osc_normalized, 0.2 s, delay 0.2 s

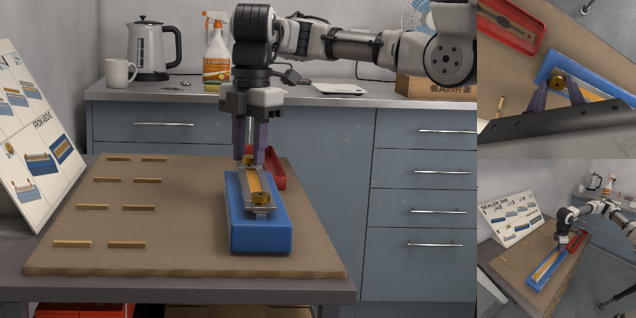R 581 220 93, -1 0 -100, -87 50 1, 37. Base. Camera 316 1296 349, 25 -94 -23, -96 -26 4

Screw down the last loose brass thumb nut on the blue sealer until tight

[0.000, 0.000, 0.000, 0.000, 0.000, 0.000, 0.61, 0.000, 0.000, 0.000]
